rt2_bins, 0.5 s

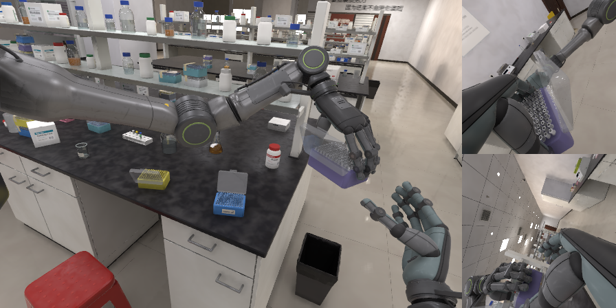R 840 -14 365, -14 92 37, 99 16 0, 108, tips 18 -7 148, 25 118 149, 5 118 149, -15 119 145, -32 115 126. L 813 118 378, 10 -12 -99, -14 98 -13, 114, tips 17 12 147, 25 -128 147, 5 -124 149, -15 -124 145, -33 -119 125. Camera 388 -292 669, 31 83 -47, 95 -32 4

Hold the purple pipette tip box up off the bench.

0 128 128 128 128 128 128 14 128 128 128 128 128 128 128 128 128 128 128 128 128 128 128 128 129 127 128 128 128 19 129 129 129 128 128 128 128 128 128 128 128 128 128 128 128
